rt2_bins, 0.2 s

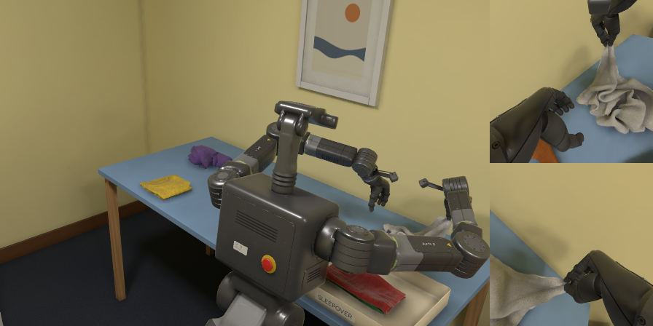R 717 -239 918, 20 3 -98, 97 15 20, 0, tips 15 38 124, 21 50 126, 4 48 124, -12 47 121, -28 49 109. L 569 -32 933, 0 0 -100, -100 5 0, 52, tips 15 -13 124, 21 -80 125, 4 -80 125, -12 -81 122, -27 -82 109. Base. Camera -851 -677 1721, 68 62 -40, 68 -73 3

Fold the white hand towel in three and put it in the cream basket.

0 131 136 128 128 126 130 255 128 128 128 128 128 128 128 128 128 128 128 128 128 128 128 128 128 128 128 128 128 116 128 128 128 128 128 128 128 128 128 128 128 128 128 128 128 128 128 125
